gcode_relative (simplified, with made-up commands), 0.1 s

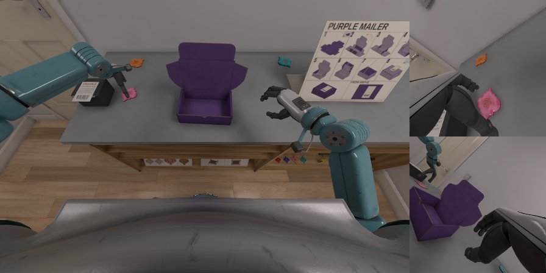R 472 -222 897, 51 25 -82, 73 38 57, 41, tips 15 19 124, 21 75 126, 4 75 125. L 638 363 830, 0 -1 -100, -91 -42 0, 94, tips 15 9 124, 21 -98 127, 4 -102 126. Base. Head 0 63. Camera 156 0 1280, 45 0 -89, 0 -100 0

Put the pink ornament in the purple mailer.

T1 G91 G1 X-0.3 Y-0.3 Z0.3 A-0.1 B0.2 C-0.3 S40.8
T2 G91 G1 X0.6 Y0.4 Z-0.2 A0.0 B0.0 C0.3 S93.9
